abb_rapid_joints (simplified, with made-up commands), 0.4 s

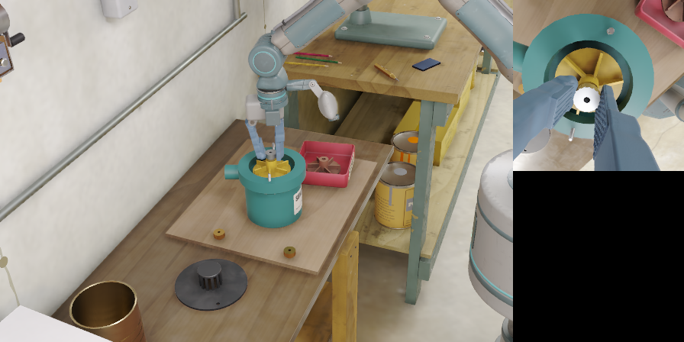R joints -14 39 91 -1 51 -104, 612 145 183, -1 -1 -100, -88 -48 2, 24. Torso joints 204. Base. Camera -58 1294 1017, 45 -70 -55, -86 -50 -6
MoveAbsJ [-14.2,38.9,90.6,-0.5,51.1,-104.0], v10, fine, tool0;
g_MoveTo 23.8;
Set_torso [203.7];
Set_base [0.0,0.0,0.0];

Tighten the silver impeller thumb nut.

MoveAbsJ [-15.0,39.0,90.4,-0.3,51.0,-56.5], v30, fine, tool0;
g_MoveTo 0.3;
